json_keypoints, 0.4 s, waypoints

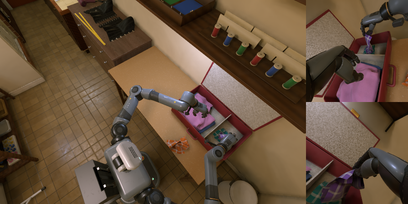R 729 -166 206, 64 7 -76, 76 8 65, 0, tips 16 40 124, 24 52 125, 6 50 125, -14 44 56. L 632 56 238, 6 -8 -100, -78 62 -10, 34, tips 17 -21 123, 26 -72 125, 6 -72 125, -13 -40 66. Base. Camera 132 -132 1218, 24 40 -88, 86 -51 0
{"right": {"points": [651.7, -174.2, 297.7, 721.4, -166.6, 199.8, 736.5, -165.0, 212.7], "thumb": [15.9, 39.7, 124.5], "index": [23.9, 51.9, 125.3], "middle": [5.6, 50.4, 124.7], "ring": [-13.6, 43.5, 56.5]}, "left": {"points": [625.4, 65.6, 357.1, 611.3, 73.0, 235.1, 653.7, 39.3, 240.3], "thumb": [16.9, -21.1, 123.4], "index": [25.8, -72.0, 124.9], "middle": [5.6, -71.9, 124.6], "ring": [-13.1, -40.2, 66.5]}, "base": [0.0, 0.0, 0.000]}

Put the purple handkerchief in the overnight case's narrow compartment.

{"right": {"points": [606.8, -181.1, 240.9, 641.0, -177.2, 125.6, 659.5, -174.9, 132.9], "thumb": [18.9, 60.6, 116.7], "index": [22.8, 39.4, 120.2], "middle": [5.6, 41.4, 120.7]}, "left": {"points": [625.4, 65.6, 357.1, 611.4, 73.0, 235.1, 653.7, 39.5, 240.3], "thumb": [17.0, -21.2, 123.4], "index": [25.4, -72.0, 124.9], "ring": [-13.5, -40.2, 66.6]}}
